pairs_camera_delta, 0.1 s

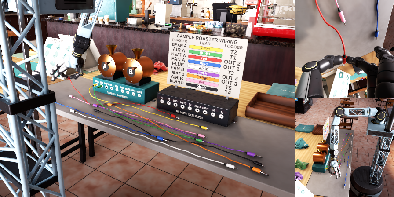R -500 -131 1643, -43 72 54, -84 -9 -54, 6, tips 0 -17 159, 30 95 176, 0 13 161, -30 96 176. Base. Camera 586, 3 -93 -36

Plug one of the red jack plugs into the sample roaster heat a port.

position x=+36 y=+2 z=-21 rotation rx=-2.4 ry=+10.8 rz=+7.9 grip=-6 thumb thumb_x=+0 thumb_y=+15 thumb_z=-9 index index_x=+0 index_y=+1 index_z=-1 middle middle_x=+0 middle_y=-23 middle_z=-15 ring ring_x=+0 ring_y=+0 ring_z=+0 | base forward=+0 left=+0 turn_left=+0.0
